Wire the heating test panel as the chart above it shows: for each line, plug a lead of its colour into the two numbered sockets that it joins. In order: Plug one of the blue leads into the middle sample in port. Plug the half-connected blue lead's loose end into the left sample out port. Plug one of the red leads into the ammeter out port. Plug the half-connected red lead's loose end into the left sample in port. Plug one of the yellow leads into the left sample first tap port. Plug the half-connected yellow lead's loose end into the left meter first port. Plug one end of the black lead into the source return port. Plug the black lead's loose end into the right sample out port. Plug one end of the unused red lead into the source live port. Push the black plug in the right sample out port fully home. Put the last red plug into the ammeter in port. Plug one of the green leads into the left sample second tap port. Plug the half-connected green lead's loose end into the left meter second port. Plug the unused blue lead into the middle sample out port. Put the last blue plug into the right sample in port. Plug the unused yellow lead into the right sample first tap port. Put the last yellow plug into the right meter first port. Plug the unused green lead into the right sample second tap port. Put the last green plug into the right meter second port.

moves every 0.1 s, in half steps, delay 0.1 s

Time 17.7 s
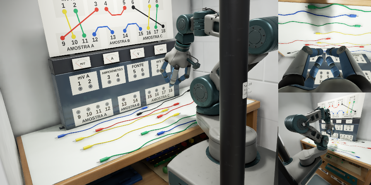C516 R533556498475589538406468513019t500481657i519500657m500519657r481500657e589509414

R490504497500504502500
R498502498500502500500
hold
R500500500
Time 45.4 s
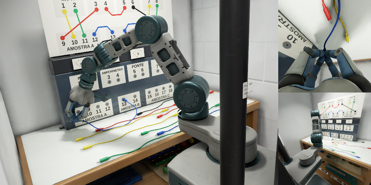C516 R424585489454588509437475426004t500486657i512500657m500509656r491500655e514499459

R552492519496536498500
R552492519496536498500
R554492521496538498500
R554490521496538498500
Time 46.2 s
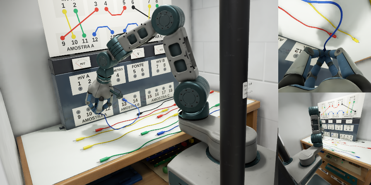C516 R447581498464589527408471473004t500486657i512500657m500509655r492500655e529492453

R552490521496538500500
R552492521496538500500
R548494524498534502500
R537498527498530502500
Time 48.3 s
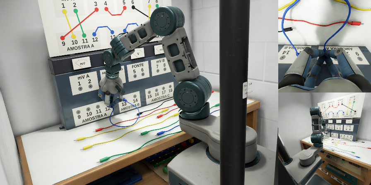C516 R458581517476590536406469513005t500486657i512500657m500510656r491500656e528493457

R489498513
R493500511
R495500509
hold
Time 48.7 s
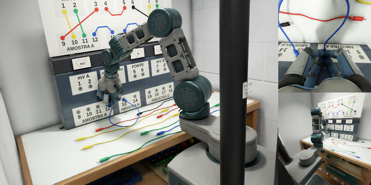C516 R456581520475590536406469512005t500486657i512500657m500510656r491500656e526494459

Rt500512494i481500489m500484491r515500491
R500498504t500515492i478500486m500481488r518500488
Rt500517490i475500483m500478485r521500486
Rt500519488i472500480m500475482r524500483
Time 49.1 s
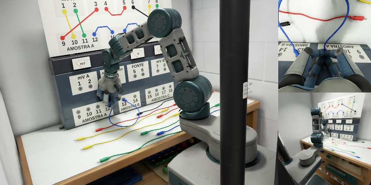C516 R456581520475590536406469512005t500486657i512500657m500509656r491500655e526494459

R498500504t500522486i467500476m500470478r528500479
R499500506506500503500t500523485i466500474m500469476r530500477
R499498510511500509500m500469477
R499498512515500511500
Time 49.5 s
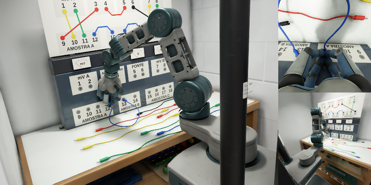C516 R455581521474589538406468511004t500486657i512500657m500509655r492500655e526494459

R497498512515500509500
R493498515511502507500
R492496519
R490496523
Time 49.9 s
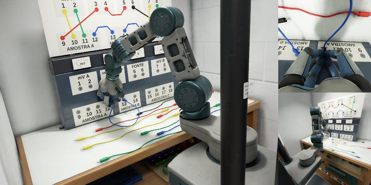C516 R455581521470585544408463509004t500486657i512500657m500509655r492500655e528493458

R490498521
hold
hold
R493498515
R499498508
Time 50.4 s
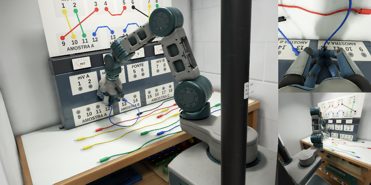C516 R455581522470584545408462509004t500486657i512500657m500509656r492500655e527494458

R502498504
R504498500
hold
R502498498
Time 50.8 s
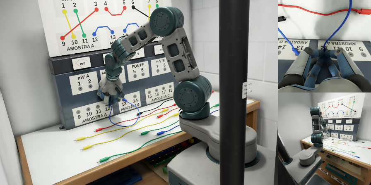C516 R455581522469584545408461509004t500486657i512500657m500509656r492500655e528493457

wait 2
Rt500522486i467500476m500471478r527500479
Rt500513492i479500486m500483488r516500489
Rt500501498i497500496m500500498r498500499
Rt500495501i507500500m500510502r490500502
Rt500495501i507500501r489500503
Rt500494502i508500502r489500503
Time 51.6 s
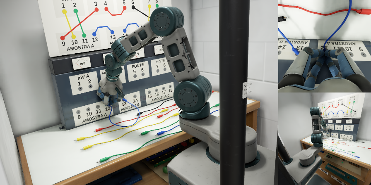C516 R455581522469584545408461509008t500485656i513500656m500512656r489500655e528493457

Rt500497501i504500501m500505502r490500503
Rt500499500i501500500m500505502r490500503
R500498504t500501499r490500503
Rm500505502r490500504
R499500506t500501500m500505502r489500504
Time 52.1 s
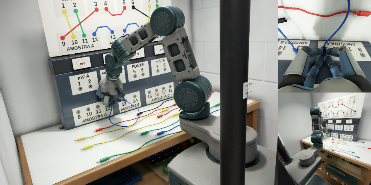C516 R456581521469584545408462509018t500481657i520500658m500517657r484500656e529493457

R499498506
R500494502m500505501r489500504
R504484498500502500500m500506501r488500504
R509472489500506500500m500505501r489500504
R512462479500512500500m500501501e522492482
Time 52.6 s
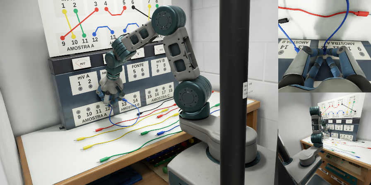C516 R456578521470584545408462510022t500481658i520500658m500522658r479500658e529493456

R517452468500518500500m500497500r496500502
R525444466498526500500m500496499r505500499
R531448467498532498500r508500498
R538460478498536498500
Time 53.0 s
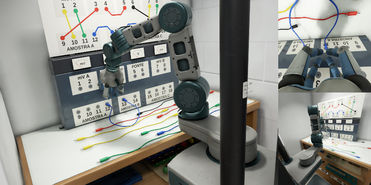C516 R461568515477584549411461524020t500481657i520500658m500520658r475500660e535491451

R550476493498540498500r505500498
R561490510498540498500
R569506524498540498500
R574516535498540498500
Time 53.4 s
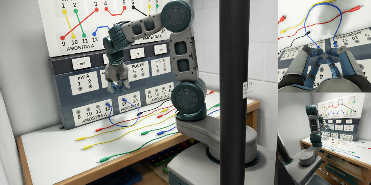C516 R473563514491585552421462548019t500481657i520500658m500519657r481500658e536490447

R576522539498540498500
R578522539498538498500
R578522539498538500500
R578522539498540500500
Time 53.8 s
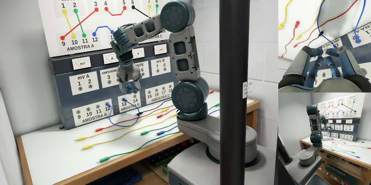C516 R489568523507586551438464570019t500481657i520500658m500519657r481500657e536490449

R576522539498540500500
R576520539498538500500
R578520541498538500500
R578522541498538500500
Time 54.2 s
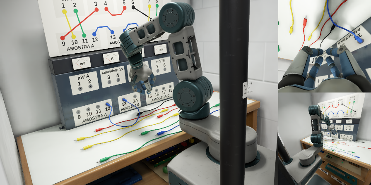C516 R506573531520587545461465585019t500481657i520500658m500519657r481500657e536491454

R576522539498538500500
R576522539500538500500
R576520539500538502500
R574522539498536502500
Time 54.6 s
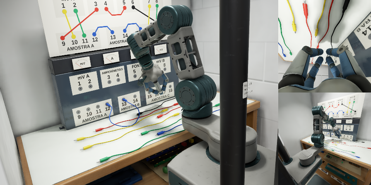C516 R523578540532588536487466593019t500481657i520500658m500519657r481500657e535493462

R572524537498534500500
R565526532500530500500
R551524525500522500500
R538520517500514500500
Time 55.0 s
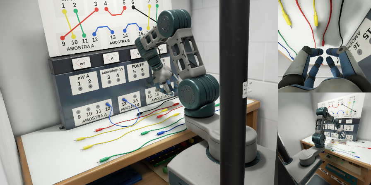C516 R538583547539588527510467594019t500481657i520500658m500519657r481500657e536495471

R523516510502508500500
R513512505
R506506501500500500500
hold
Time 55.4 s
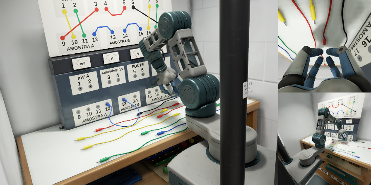C516 R542586549540588525515467593019t500481657i520500658m500519657r481500657e537497475

hold
hold
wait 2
R500508500
R500520498500500502500
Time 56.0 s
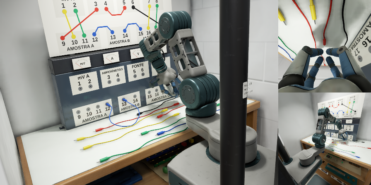C516 R543586549540588525515467593019t500481657i520500658m500519657r481500657e537497475

R500534500
R502542500
R500540500
R500532500
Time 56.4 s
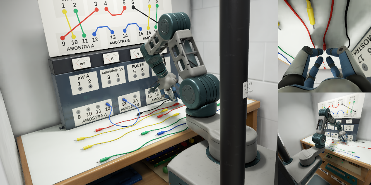C516 R543594549539588525515467593019t500481657i520500658m500519657r481500657e536498478

R500520498
R500512500t500505500i495500500m500495500r505500500
R500506500
R500504500t500505500i495500500m500495500r505500500
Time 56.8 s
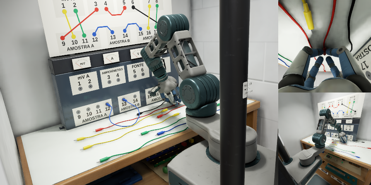C516 R543598549539588525515467593015t500484658i518500658m500517658r483500657e535499480

R500504500t500504500i494500500m500495500r505500500
R502506500t500510495i485500492m500487493r513500493
R502508502t500519489i472500483m500474484r525500484
R502508502500502500500t500522486i467500478m500471480r528500480
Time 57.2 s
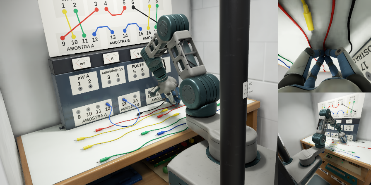C516 R542598549539589525515467593004t500487657i514500658m500510656r490500656e535499480

R502508502t500519489i471500482m500476484r524500484
Ri472500482
R502508502
Ri473500483m500478485r523500485
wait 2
R504504502
R504498502
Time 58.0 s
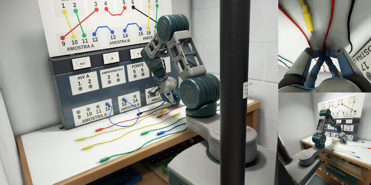C516 R542598549539589525516467593002t500488657i513500657m500509655r491500655e535499480

R502486500t500518490i474500484m500479486r522500486
R502474498500498500500t500520488i470500480m500475483r526500483
R499466484500494500500t500523485i466500475m500471478r530500478
R499466470500492500500t500524484i465500474m500470477r530500477
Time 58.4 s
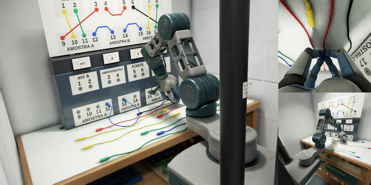C516 R543595548539589525515467593002t500488657i513500657m500509655r491500656e536498478

R497472450500488500500
R500482432498482500500
R500494414498478500500
R501502405498476500500e547480419
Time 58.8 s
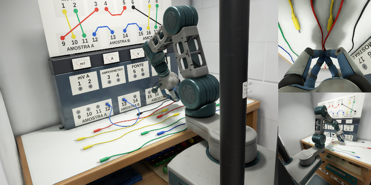C516 R543590536535589529504467594002t500488657i513500657m500508655r491500655e541493467

R499504430500482500500
R502504460498490500500
R500504476498494500500
R498502478498494500500
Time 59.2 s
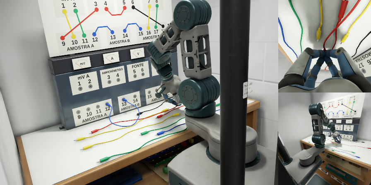C516 R543590523532589533493467594002t500488657i513500657m500508655r491500655e549490454

R500500476498494500500
R500502476498494500500
R500502478498494500500e519500486
R498502480500494500500e539500506
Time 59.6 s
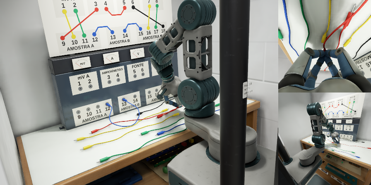C516 R542591518530589534489467594002t500488657i513500657m500508655r491500655e551490449

R500502478500494500500e558500521
R499502466500490500500e564500514
R492500453498486500500e561502508
R485500447498484500500e555500507
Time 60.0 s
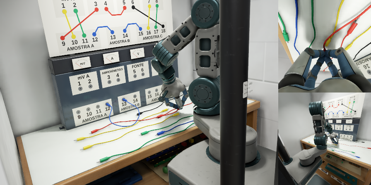C516 R542591512528589537482467593001t500488657i513500657m500508655r491500655e562490451

R479502444498482500500e543500506
R460500435498478500500e527500506
R439494431498472500500e509500505
R424490435498470500500
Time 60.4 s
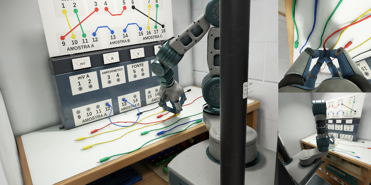C516 R535591499522589540468467589001t500488657i513500657m500508655r491500655e571490452

R412490440498472500500
R406488443498472500500
R408488442498470500500e457504490
R410488442498470500500
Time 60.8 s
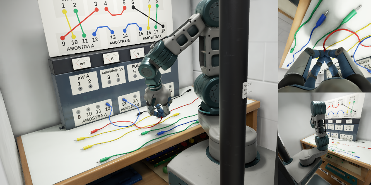C516 R516588486513589544450468580001t500488657i513500657m500508655r491500655e565490453

R415488446498472502500
R413486452498470502500
R424484463498470500500
R438476484498470500500
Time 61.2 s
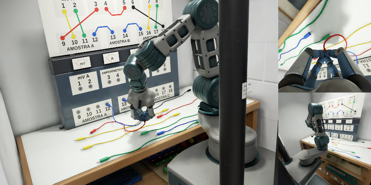C516 R498585475503589545433468568001t500488657i513500657m500508655r491500655e555491450

R447466509498472500500
R459456536500472502500
R467448555500472502500
R466440569500472502500
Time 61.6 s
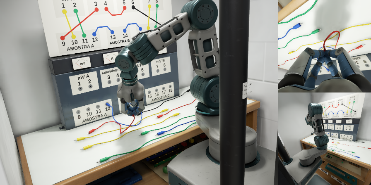C516 R487577478493590543421469552001t500488657i513500657m500508655r491500655e553491450

R465436576500472500500
R465434578500472500500
R465436578500472500500
R465440578502472502500
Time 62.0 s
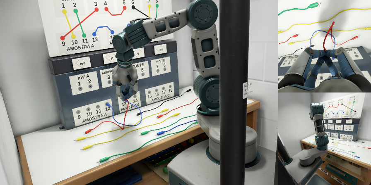C516 R479564494485590540411470535001t500488657i513500657m500508655r491500655e555491453

R465448574502476502500
R466460569502480500500
R468476561500486500500
R473490551500492502500
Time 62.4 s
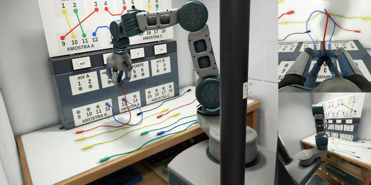C516 R471554510479590537407470520001t500488657i513500657m500508655r491500655e550492456

R481498538502496502500
R486502523502498502500
R489504513
hold
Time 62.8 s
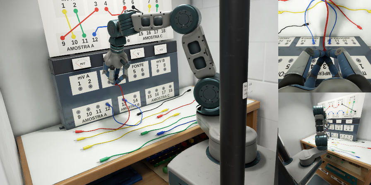C516 R467553517477590536406469517001t500488657i513500657m500508655r491500655e545493460

hold
hold
hold
hold
R499500506
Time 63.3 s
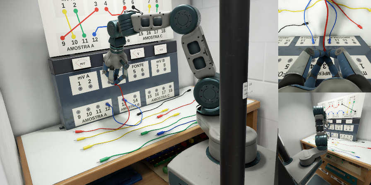C516 R467554517477590537406469517001t500488657i513500657m500508655r491500655e544493460

R495500513
R490500519
R486500523502500502500
R486500523
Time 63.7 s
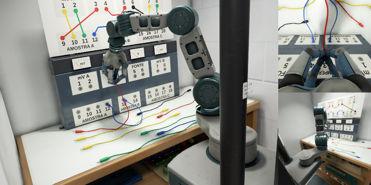C516 R466553520477590537406469517001t500488657i513500657m500508655r491500655e542494461

R490500521
R493500515500502500500
R493500511
R495500507
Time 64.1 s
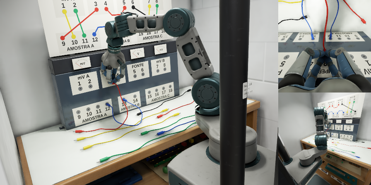C516 R463554524477590537407469518001t500488657i513500657m500508655r491500655e539495463

R497500506
hold
R498500504
hold
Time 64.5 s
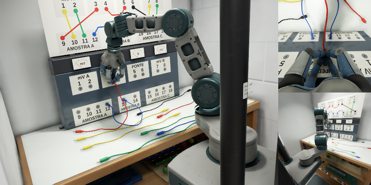C516 R463554525477590537407469518001t500488657i513500657m500508655r491500655e538495463

hold
R497500506506500503500
R495500509513500507500
R495500509515500509500
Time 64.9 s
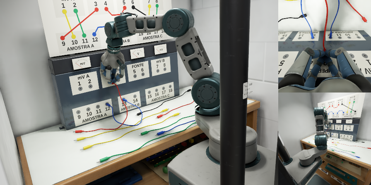C516 R463554525476589539407467517001t500488657i513500657m500508655r491500655e538495463

R493498511515500511500
R491498515511500507500
R490498519
R488498521
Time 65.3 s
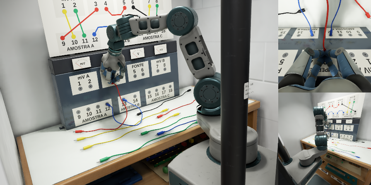C516 R462553526472584546409462514002t500488657i513500657m500508655r491500655e541494462

R490500517
R490500519
R492500517
R495500511
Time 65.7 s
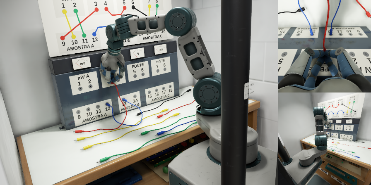C516 R462553526472585545408463514002t500488657i513500657m500508655r491500655e540495462

R498500504
R502500500
R504500498
R504500498
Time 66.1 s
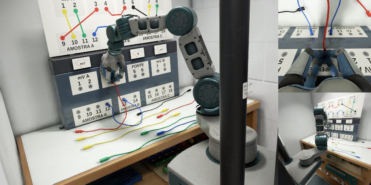C516 R462553526471584546409461514002t500488657i513500657m500508655r491500655e541494461

R502500498t500520488i471500481m500477484r524500483
Rm500476483
Rt500522486i468500477m500473480r528500480
Rt500523486i467500476m500472479r529500479
Rt500516490i475500484m500480486r521500486
Rt500504496i491500494m500497496r504500496
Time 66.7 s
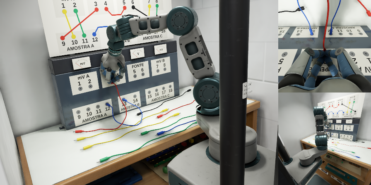C516 R462553526471584547409461514002t500488657i513500657m500508655r491500655e542494461

Rt500494500i504500500m500509502r492500502
Rt500493501i506500500m500510502r491500502
R502500498t500493501i507500501r492500502
Rt500495501i506500501m500506502r493500501
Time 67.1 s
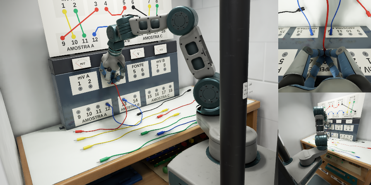C516 R462553526471584547409461514013t500482657i516500657m500515656r486500656e542494461

Rt500499500i504500501m500506502r494500501
Rt500501500i500500501r494500502
Ri499500500m500506502
Ri498500500m500506503r494500503
Rm500507503
R500496502
R502490498m500507503r494500503
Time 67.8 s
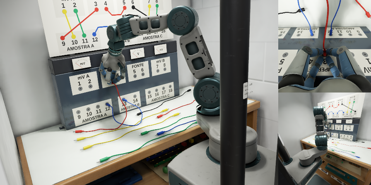C516 R462553525472584546409461514017t500481657i519500658m500517657r482500657e542494461

R503486486500496500500
R501484470500490500500
R501484452498484500500m500499500r501500500
R500488438498478498500m500497498r503500498
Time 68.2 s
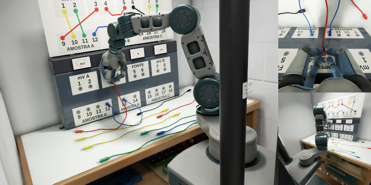C516 R463551522470584546408461511023t500481657i519500658m500523659r477500659e545493459

R491498430498472498500m500496498r504500498
R480510432498466498500
R468522439498462496500
R459534450496462496500
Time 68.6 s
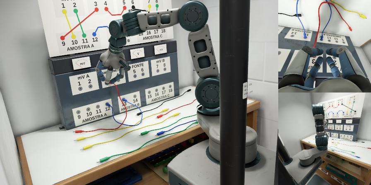C516 R461550508462584538408462493020t500481657i519500658m500520658r480500658e551491456

R446548463496462496500
R439556474498462498500
R434560480498462498500
R432560480498462498500
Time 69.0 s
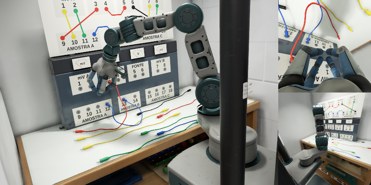C516 R450560499456586525412465468020t500481657i519500658m500520657r481500657e546493458

R432560482498462498500
R432560484498462498500e439536532
R436560484498466498500
R444560483500470500500
